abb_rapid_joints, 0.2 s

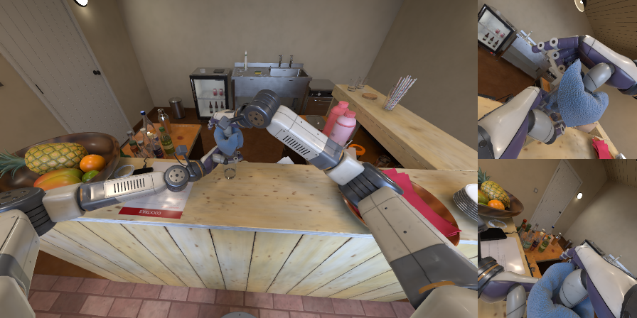R joints 71 16 -57 95 53 -66 27, 601 90 1258, 16 27 -95, 70 65 30, 67, tips 15 -7 123, 15 106 123, 7 44 74, -10 40 66, -22 39 59. L joints 66 50 -88 111 132 14 27, 563 16 1210, 6 -100 -7, -100 -6 0, 27, tips 16 -33 122, 21 -96 127, 4 -54 124, -12 -73 122, -28 -77 109. Torso joints 865. Base. Head 2 42. Camera 133 3 1583, 74 3 -67, 4 -100 0
T_ROB_R: MoveAbsJ [71.3,16.1,-57.4,94.7,53.4,-65.7,26.7], vmax, fine, tool0;
T_ROB_R: g_MoveTo 66.9;
T_ROB_R: Set_thumb [15.3,-7.2,123.2];
T_ROB_R: Set_index [15.0,105.8,123.3];
T_ROB_R: Set_middle [6.6,43.8,73.8];
T_ROB_R: Set_ring [-9.7,40.1,66.1];
T_ROB_R: Set_little [-21.6,39.4,59.0];
T_ROB_L: MoveAbsJ [65.9,50.1,-87.9,110.6,131.6,13.9,26.9], vmax, fine, tool0;
T_ROB_L: g_MoveTo 26.9;
T_ROB_L: Set_thumb [15.6,-32.7,122.4];
T_ROB_L: Set_index [21.2,-95.5,127.3];
T_ROB_L: Set_middle [4.0,-53.8,123.8];
T_ROB_L: Set_ring [-12.4,-73.2,121.6];
T_ROB_L: Set_little [-27.8,-76.6,108.9];
Set_torso [864.8];
Set_base [0.0,0.0,0.0];
Set_head [2.1,42.2];

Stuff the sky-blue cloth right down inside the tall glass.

T_ROB_R: g_MoveTo 66.6;
T_ROB_R: Set_thumb [15.2,-6.6,123.2];
T_ROB_R: Set_index [15.1,105.9,123.2];
T_ROB_R: Set_middle [6.6,43.8,73.9];
T_ROB_R: Set_ring [-9.8,40.4,66.0];
T_ROB_R: Set_little [-21.2,39.6,58.3];
T_ROB_L: MoveAbsJ [65.8,50.1,-87.8,110.5,131.7,13.8,27.0], vmax, fine, tool0;
T_ROB_L: g_MoveTo 11.8;
T_ROB_L: Set_thumb [16.0,-45.6,118.9];
T_ROB_L: Set_index [21.1,-91.6,127.7];
T_ROB_L: Set_middle [4.2,-50.5,122.6];
T_ROB_L: Set_ring [-12.4,-73.1,121.6];
T_ROB_L: Set_little [-27.6,-76.1,109.0];
Set_base [-0.1,-0.1,0.0];
